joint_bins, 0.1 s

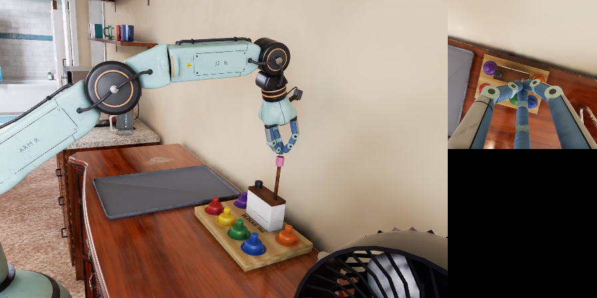R joints 132 51 37 13 77 96, -459 -573 1223, -11 -35 -93, -67 72 -19, 0, tips 0 -7 147, 7 4 147, -6 4 148. Torso joints 308. Base. Camera -712 266 1480, 43 -85 -30, -88 -47 6

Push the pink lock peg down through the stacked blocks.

128 129 127 128 128 128 1 128 128 128 128 128 128 128 128 128 128 128 128 128
